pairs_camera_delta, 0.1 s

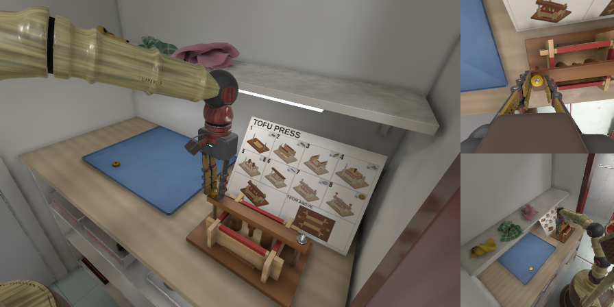R -41 99 613, -6 85 52, 78 37 -51, 28. Base. Camera 554, 6 -85 -52

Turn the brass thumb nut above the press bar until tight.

position x=+0 y=+0 z=+0 rotation rx=-1.8 ry=+25.7 rz=+15.3 grip=-6 | base forward=+0 left=+0 turn_left=+0.0
